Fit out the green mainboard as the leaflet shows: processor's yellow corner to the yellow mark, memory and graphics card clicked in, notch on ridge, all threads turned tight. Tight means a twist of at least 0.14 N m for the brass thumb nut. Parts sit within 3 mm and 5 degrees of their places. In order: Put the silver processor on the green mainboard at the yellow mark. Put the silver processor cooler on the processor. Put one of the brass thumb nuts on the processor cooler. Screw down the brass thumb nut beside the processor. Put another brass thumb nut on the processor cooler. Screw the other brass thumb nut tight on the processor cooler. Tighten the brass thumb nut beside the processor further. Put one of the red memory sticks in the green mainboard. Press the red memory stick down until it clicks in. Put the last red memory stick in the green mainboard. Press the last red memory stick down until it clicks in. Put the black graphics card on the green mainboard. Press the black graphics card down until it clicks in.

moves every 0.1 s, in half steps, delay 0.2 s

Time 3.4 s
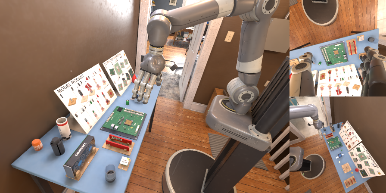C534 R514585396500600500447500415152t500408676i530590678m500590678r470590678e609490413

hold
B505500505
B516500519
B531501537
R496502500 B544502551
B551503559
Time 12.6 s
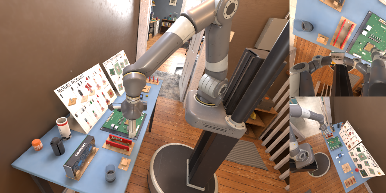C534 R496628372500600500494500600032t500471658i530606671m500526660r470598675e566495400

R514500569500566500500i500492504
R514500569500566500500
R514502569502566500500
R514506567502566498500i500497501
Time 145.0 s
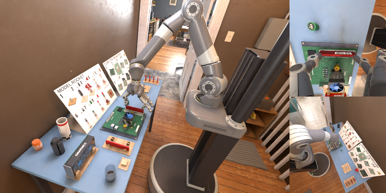C534 R497648443502600499597497475097t500438676i530617663m500559677r470620661e557503455

R502488502i500502499r500504497
R502486502i500509493m500502500r500510492
R500492500m500502500
hold
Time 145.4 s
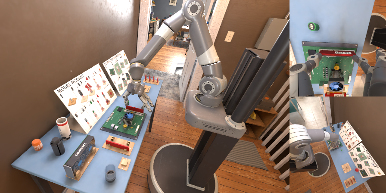C534 R497647443502600499597498474095t500439676i530617664m500557678r470617664e559502454

Ri500503497
hold
hold
R499484492t500492500i500503497m500508500
R496470480t500484500i500504496m500517500
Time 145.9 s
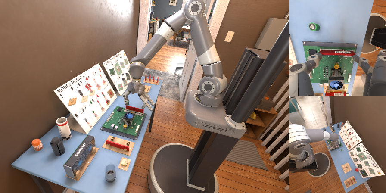C534 R497646443502600499597498475096t500439676i530622659m500558678r470624658e560502454

R489464453t500476500m500524500
R481466422t500484501m500519500
R473476398t500490501
R473486388t500494500i500503497
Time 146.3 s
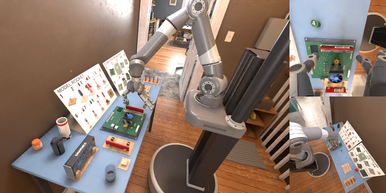C534 R496640438502600499597498474124t500426676i530622659m500573678r470624658e562500451

R473494382t500495499
R471498383t500497499
R471500383500500502500i500505496
R471502383
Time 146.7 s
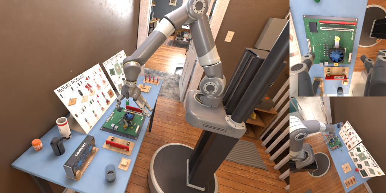C534 R490636414502600499597498474146t500415676i530621660m500584678r470624658e556500442

R473504382i500504497
R473510386i500501499
R474520396
R478530412i500499501
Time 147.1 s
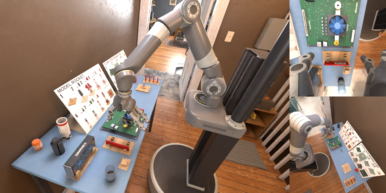C534 R485637391502600500597498474147t500414676i530625657m500584678r470624658e545505432

R488536449i500501499
R496534482
R500520500i500501499
R500506502
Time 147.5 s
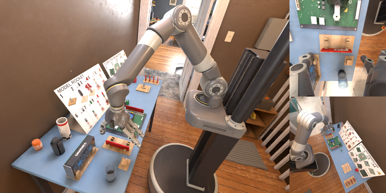C534 R480643369502600500597498474148t500413676i530624658m500584678r470624658e535513422

hold
Ri500502498
hold
hold
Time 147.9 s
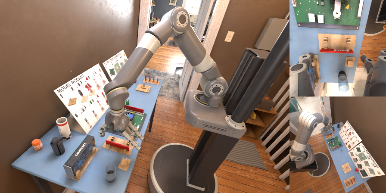C534 R480646369502600500597498474148t500413676i530623658m500584678r470624658e534514422

R500512500
R498526502
R498540502502498500500
R498546500
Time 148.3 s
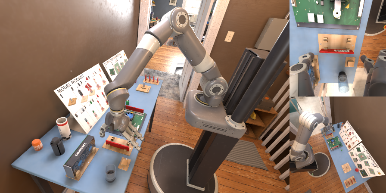C534 R480647369502600499597498474148t500413676i530623659m500584678r470624658e533514422

R500540500
R500526500
hold
R500502502
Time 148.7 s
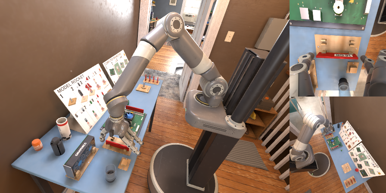C534 R479656369502600500597498475148t500413676i530623659m500584678r470624658e529519420

hold
hold
Rt500505500i500502498m500496500
Rm500495500
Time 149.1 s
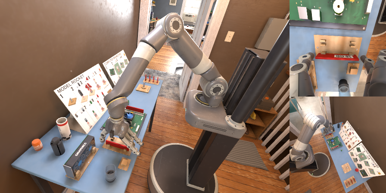C534 R479657369502600500597498475147t500413676i530623659m500584678r470624658e528520420

Rt500505500
Rt500503500m500496500
Rt500502500m500496500
Rt500502500m500496500
Rt500503500m500496500
Rt500503500m500496500
Rt500499500m500499500
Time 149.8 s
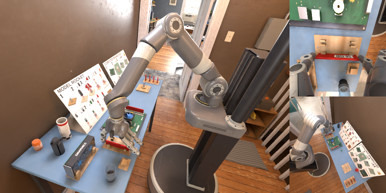C534 R479657369502600500597499475131t500420676i530622659m500575678r470624658e528520420

Rt500510502i500501499m500483502r500499501
Rt500522504i500497502m500465502r500496504
Rt500531503i500493505m500453499r500492507
Rt500531503i500492506r500491507
Rt500532501i500495504m500453497r500492506
Ri500498501r500492506
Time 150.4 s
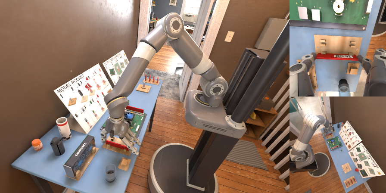C534 R479657369501600500597499475126t500422677i530614666m500572679r470619662e528520420

Ri500499500r500492505
Rt500531502r500492505
R500498500i500495503r500496503
R500490500i500493504r500495503
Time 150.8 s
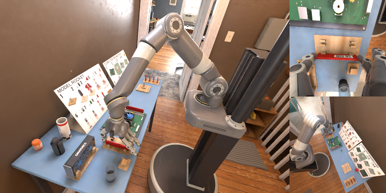C534 R479657369502600500597499475126t500423676i530608670m500572679r470608670e528520420

R500476500
R502454502i500495503r500501499
R503436508i500496502
R505420526
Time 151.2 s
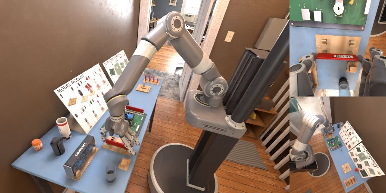C534 R479653369502600500597499475126t500423676i530602673m500572679r470599676e529518420

R512414549
R518428574
R525450594i500498501
R526472606
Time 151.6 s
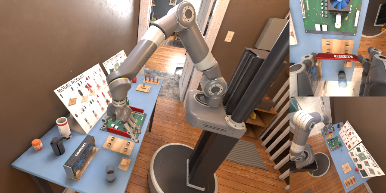C534 R481638375501600500597499475126t500422676i530598675m500572679r470603674e539509426

R526488610
R526496610
R526500610
R528504610
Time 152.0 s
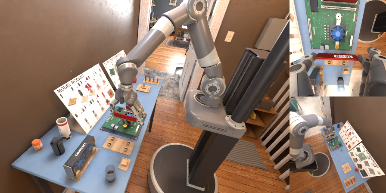C534 R487631400501600500597499475126t500422676i530597676m500572679r470603673e553500435

R528512608
R526526604
R523542596
R518560570500502500500
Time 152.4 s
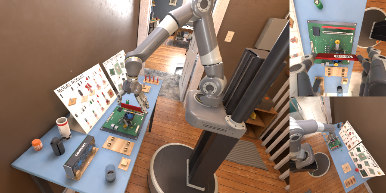C534 R493633424501600500597499475126t500422676i530597676m500572679r470603673e562497443

R513572543
R504560520
R500540504
R500518500
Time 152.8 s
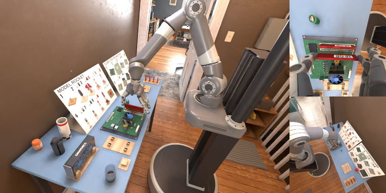C534 R496644437501600499597498475126t500422676i530597676m500572679r470603673e559501451

hold
R500500500
hold
hold
hold
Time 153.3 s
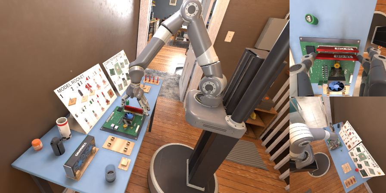C534 R496650438501600500597499474126t500422676i530597676m500572679r470603673e555504453

R502502500496498500500
R502506500492498501500
R502508502
R502510502
R502508498
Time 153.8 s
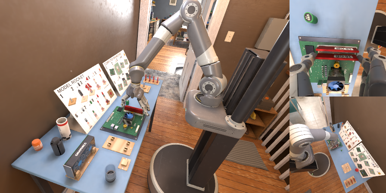C534 R496651438501600497597498475126t500422676i530597676m500572679r470603673e556504455

R500506500
hold
R500502500
hold
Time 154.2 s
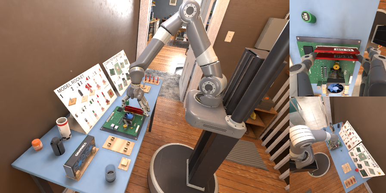C534 R496652438501600497597498475126t500422676i530597676m500571679r470603673e555505455

hold
hold
Rt500516502m500476501r500503499
Rt500499500m500500501r500501500
Rt500498500m500501500
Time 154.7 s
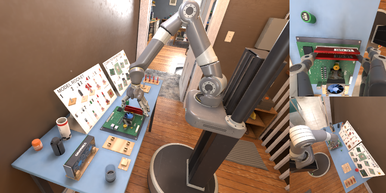C534 R496653438501600496597498475126t500422676i530597676m500571679r470603673e554505455

Rt500497500m500502500
Rm500501500
Ri500502499m500502500r500502499
R500494500i500504498m500503500r500503498
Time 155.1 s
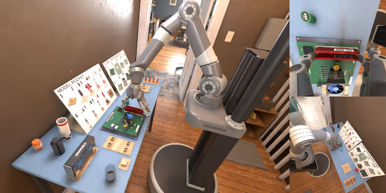C534 R496653438501600496597498475131t500419675i530597676m500574678r470603673e554505455

R500482498502500500500i500511494m500503500r500509494
R498472498t500501500i500516490r500509494
R498470498504500498500i500519487r500510493
R498478500506502497500i500515490m500501499r500509493
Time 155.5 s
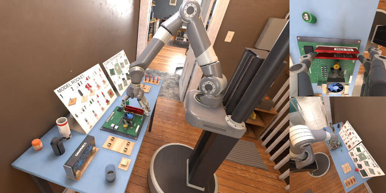C534 R496651438501600497597498475135t500418676i530601674m500577679r470606672e556504455

R498490498i500512491
R500498498500500498500i500507494m500501500r500505496
Rm500501500r500505496
R500500502i500501499r500505496
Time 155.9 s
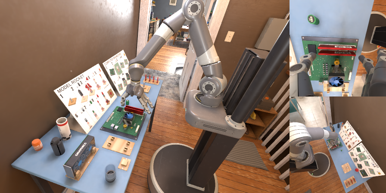C534 R496646438502600500597498474136t500419676i530620661m500578678r470614666e557502452

Ri500505496r500505496
Rt500508500i500504496m500491500r500508493
R500500500500500502500t500512500m500488500
Rm500488500
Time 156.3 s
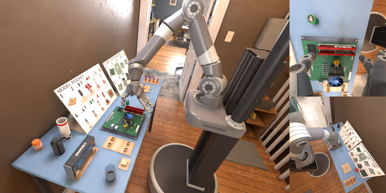C534 R496646438503600499597497475136t500420676i530622660m500579678r470618663e557502452

R500500500t500508500m500488500
Rt500505500m500495500
Rt500505500m500495500
Rt500507500m500496500
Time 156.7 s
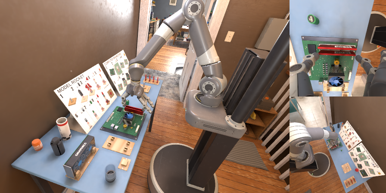C534 R496646438502600500597498475114t500430676i530624657m500567678r470623659e558502452

Rt500499500m500495500
R500502500t500508501i500496504m500480500r500499500
R500504500t500503500i500501500m500499500r500502498
R500508500t500504500
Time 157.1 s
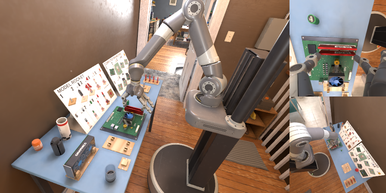C534 R496646438502600500597498475101t500435676i530624657m500560678r470623659e558502452

R500512500i500501499r500503497
R500514500t500501500r500505496
R502518502i500502498m500503500
R502520502
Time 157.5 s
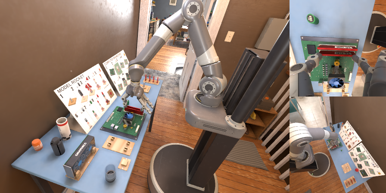C534 R496648438502600500597498475094t500439676i530624658m500556678r470621660e557503453

R502522500m500503501
Rm500503502
R504518500m500503502
R504512500t500499500m500504502
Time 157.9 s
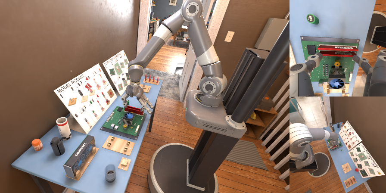C534 R495648438502600499597498475094t500440676i530623659m500557677r470623658e556503453

R504504500m500504502
R504496500
R504490500m500505501
R500488500m500501500
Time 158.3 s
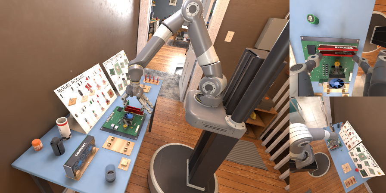C534 R496648438502600499597498475095t500439676i530623659m500558678r470623658e556503453

R500492500m500498499
hold
hold
hold
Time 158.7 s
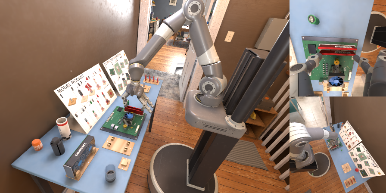C534 R496646438502600500597498475098t500439676i530623659m500560679r470623658e558502452

hold
Rt500498501i500501499m500502501r500500499
Rt500490503i500494505m500509502r500493506
Rt500479502i500481513m500521502r500481513
Rt500476501i500478515m500522501r500479514
Rt500480499i500476513m500522499r500476513
Rt500487498i500487505m500512498r500484508
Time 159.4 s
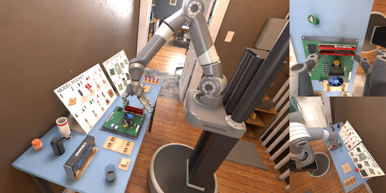C534 R496646438502600500597498475115t500430678i530615665m500568680r470615665e558502452

Rt500492498m500507498r500490504
hold
Ri500501498
R500490500t500508500i500492500m500492500r500491500
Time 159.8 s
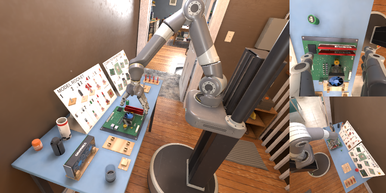C534 R496646438502600499597498475152t500411677i530590680m500589679r470593677e558502452

R498474498t500511500i500488500m500488500r500488500
R493452489t500511500i500488500m500488500r500489500
R485430475t500509499i500490500m500489500r500490500
R473424455t500507499i500489500m500489500r500489500
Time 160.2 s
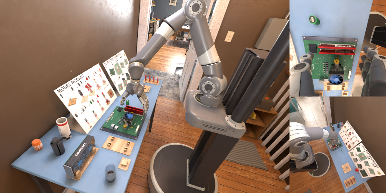C534 R496643438502600500597498475145t500415677i530583679m500583679r470583679e560501452

R458434430500500498500t500507500i500489500m500489500r500489500
R446452411t500506500i500489500m500489500r500489500
R439470400t500507500i500489500m500489500r500489500
R438486398500500498500t500508500i500489500m500489500r500489500
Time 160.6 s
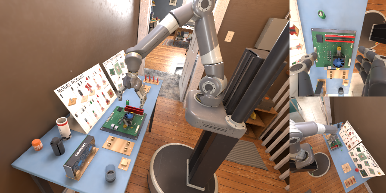C534 R490628428502600500597498475122t500424676i530569678m500569678r470570679e564497445

R438496398t500508500i500489500m500489500r500489500
R438500398t500509500i500489500m500489500r500489500
R438500398t500510500i500489500m500488500r500489500
R438500398t500510499i500488500m500488500r500488500
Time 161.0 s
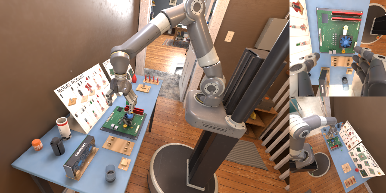C534 R478624409503600500597497474104t500431677i530558678m500558678r470559678e551502440

R438502398498500500500t500510499i500488500m500488500r500488500
R438502398t500510500i500489500m500495500r500489500
R438500398t500510500i500495500m500495500r500495500
R438502398t500512500i500496500m500496500r500496500
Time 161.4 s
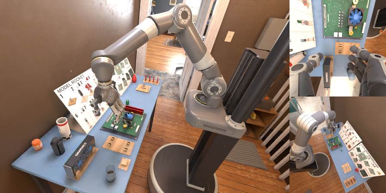C534 R463624383504600499597496474077t500442676i530543678m500543678r470544678e536512430

R438506398t500512500
R443516404t500507500i500499500m500499500r500499500
R448526413t500506499i500496499m500495499r500495499
R463534438t500503500i500499500m500499500r500499500
